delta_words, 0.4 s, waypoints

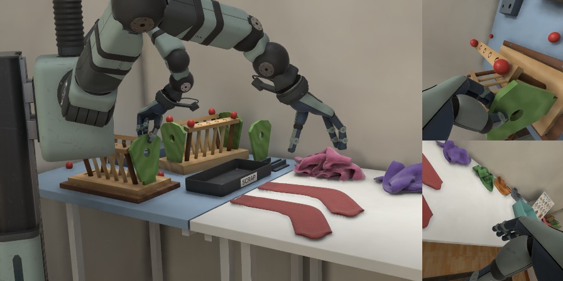R 198 279 1199, -1 100 0, 97 1 25, 81, tips 13 -10 103, 18 89 104, 3 90 105, -11 90 102. L -204 366 1749, -24 91 -33, 80 -2 -60, 6, tips 13 -27 105, 20 -45 105, 5 -45 105, -8 -36 47. Base. Camera 531, -1 21 98, 100 4 0

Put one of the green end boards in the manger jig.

R right 0 L right 4 down 9 away 5 tipnear 2 tipleft 1 close 6t502488497i499506497m500504498r500500500 B500500500
